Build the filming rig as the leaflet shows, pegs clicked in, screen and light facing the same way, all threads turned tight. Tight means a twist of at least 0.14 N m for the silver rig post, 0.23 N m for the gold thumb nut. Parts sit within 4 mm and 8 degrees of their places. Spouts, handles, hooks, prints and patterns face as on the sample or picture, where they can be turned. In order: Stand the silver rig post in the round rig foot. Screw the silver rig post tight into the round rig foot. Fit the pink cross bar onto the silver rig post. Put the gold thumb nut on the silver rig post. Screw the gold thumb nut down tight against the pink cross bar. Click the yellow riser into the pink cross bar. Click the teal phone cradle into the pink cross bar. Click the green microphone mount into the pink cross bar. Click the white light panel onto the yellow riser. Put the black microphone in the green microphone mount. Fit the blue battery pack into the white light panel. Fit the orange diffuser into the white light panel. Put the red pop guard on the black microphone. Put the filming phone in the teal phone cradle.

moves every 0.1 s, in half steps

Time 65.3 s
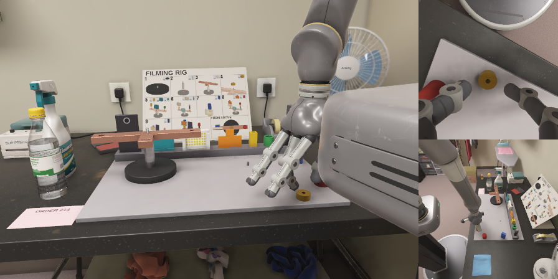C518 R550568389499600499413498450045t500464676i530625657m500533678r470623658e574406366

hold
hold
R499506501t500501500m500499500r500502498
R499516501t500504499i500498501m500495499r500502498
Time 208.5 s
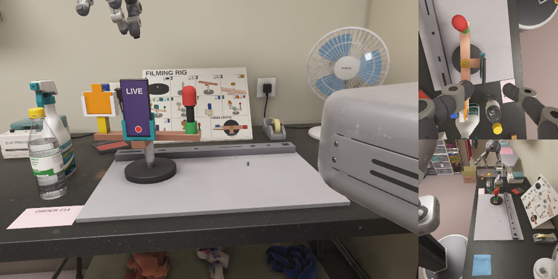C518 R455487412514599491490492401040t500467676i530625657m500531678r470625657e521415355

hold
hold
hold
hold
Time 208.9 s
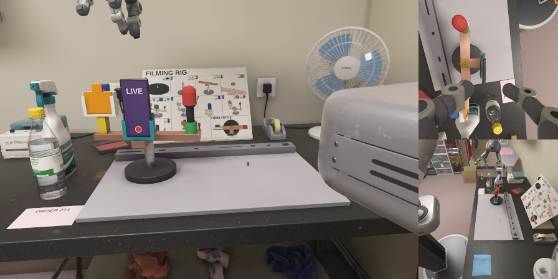C518 R455487412514599491490492401040t500467676i530625657m500531678r470625657e521415355

done
